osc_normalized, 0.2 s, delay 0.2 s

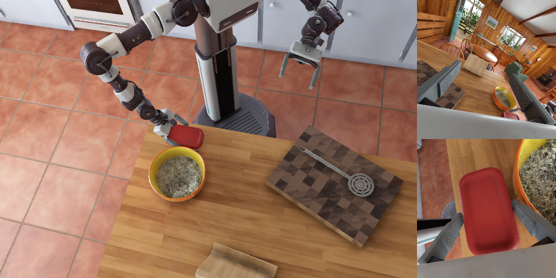R 273 -404 65, 39 40 -83, 71 -71 -1, 104. L 502 4 429, 63 -78 -7, -74 -62 25, 104. Camera 1129 -602 1679, -43 16 -89, 51 85 -9

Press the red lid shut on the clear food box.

[-0.046, -0.039, 0.115, 0.000, 0.000, 0.000, -1.00, 0.000, 0.000, 0.000, 0.000, 0.000, 0.000, -1.00]
